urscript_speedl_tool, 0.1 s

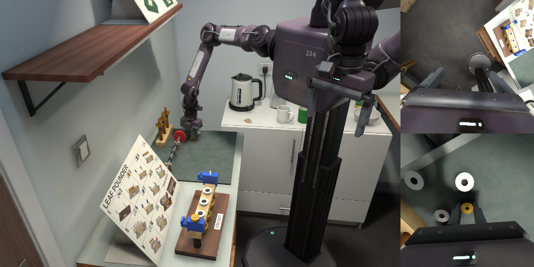R -78 907 1446, 0 100 0, 88 0 -47, 27. L 289 354 619, 0 100 0, -63 0 78, 110. Base. Camera 930, -2 52 85, 100 4 0

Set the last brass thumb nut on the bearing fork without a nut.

speedl(in_tool([0.001, -0.004, -0.060, 0.00, 0.00, 0.00]), a=5) # right
rq_move(201) # right
speedl(in_tool([0.000, 0.000, 0.000, 0.00, 0.00, 0.00]), a=5) # left
rq_move(0) # left
set_base([0.000, 0.000, 0.00])
